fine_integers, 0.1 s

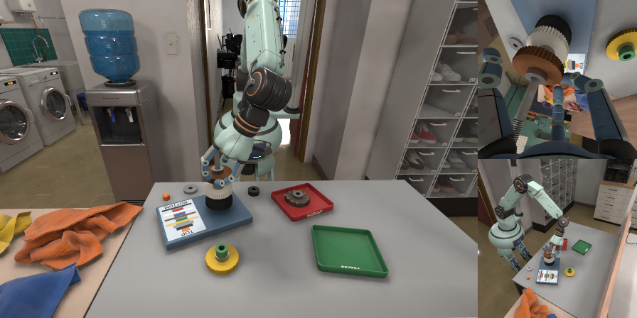R 510 -115 151, -8 -48 -87, 98 -22 3, 68, tips 0 -95 141, 13 8 147, -13 9 146. Base. Camera 1043 -61 480, -89 1 -46, 1 100 0
51024,-11485,15117,21573,17133,-5322,6785,0,-9468,14093,1311,791,14733,-1282,922,14626,0,0,0

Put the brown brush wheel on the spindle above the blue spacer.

51644,-10163,16451,21569,17141,-5332,6813,0,-9791,13911,1132,339,14591,-1263,882,14584,-11,-11,0
